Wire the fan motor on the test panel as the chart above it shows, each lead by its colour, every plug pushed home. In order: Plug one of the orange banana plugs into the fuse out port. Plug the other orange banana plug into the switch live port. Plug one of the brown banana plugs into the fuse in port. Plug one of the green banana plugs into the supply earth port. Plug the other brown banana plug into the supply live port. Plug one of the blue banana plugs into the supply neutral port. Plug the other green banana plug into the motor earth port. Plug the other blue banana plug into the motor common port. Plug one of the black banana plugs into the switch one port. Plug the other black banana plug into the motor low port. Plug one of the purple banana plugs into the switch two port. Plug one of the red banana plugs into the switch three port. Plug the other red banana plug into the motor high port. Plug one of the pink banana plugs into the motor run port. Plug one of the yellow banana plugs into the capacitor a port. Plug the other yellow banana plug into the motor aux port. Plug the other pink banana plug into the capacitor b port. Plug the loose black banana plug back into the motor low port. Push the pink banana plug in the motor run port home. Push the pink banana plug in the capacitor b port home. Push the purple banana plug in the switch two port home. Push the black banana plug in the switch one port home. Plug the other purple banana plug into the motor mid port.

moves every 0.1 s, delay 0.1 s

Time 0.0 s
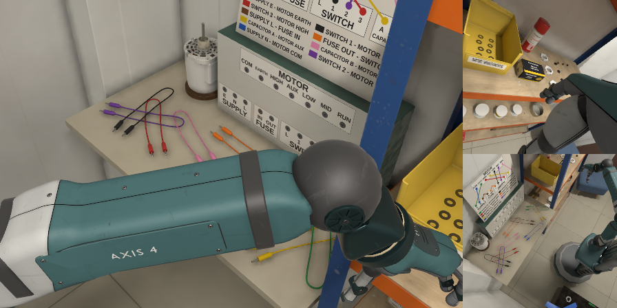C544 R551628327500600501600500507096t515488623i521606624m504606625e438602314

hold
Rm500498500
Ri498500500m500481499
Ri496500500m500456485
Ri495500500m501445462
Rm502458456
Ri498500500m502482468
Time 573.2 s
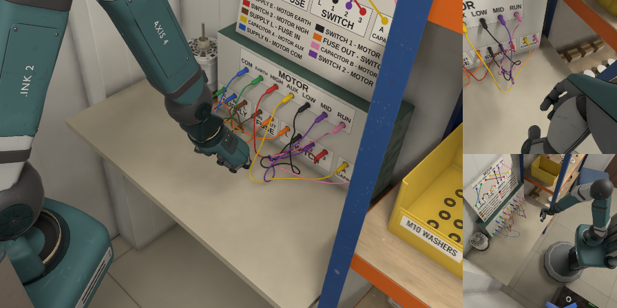C544 R495675428468584543590541486017t517524607i517570608m506543575e455542379

done
